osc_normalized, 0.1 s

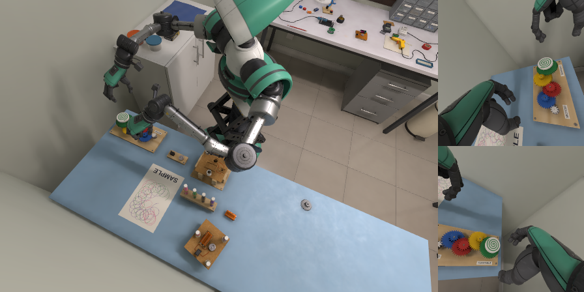R 585 -122 1006, 1 0 -100, 96 26 1, 65, tips 15 7 125, 24 87 126, 7 87 125, -10 41 64, -22 40 58. L 555 103 989, -1 0 -100, -95 31 1, 33, tips 15 -23 124, 24 -71 125, 6 -71 125, -10 -40 66, -21 -39 59. Base. Camera 513 625 1721, -26 -41 -87, -90 43 7

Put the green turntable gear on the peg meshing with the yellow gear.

[-0.006, -0.005, 0.011, 0.000, 0.000, 0.000, -0.35, 0.000, 0.000, 0.000, 0.000, 0.000, 0.000, 0.000, 0.000, 0.000, 0.000, 0.000, 0.000, 0.006, -0.004, 0.009, 0.000, 0.000, 0.000, 0.000, 0.000, 0.000, 0.32, 0.000, 0.000, 0.000, 0.000, 0.000, 0.000, 0.000, 0.000, 0.000, 0.000, 0.000, 0.000, 0.000, 0.000, 0.000, 0.000, 0.000, 0.000]
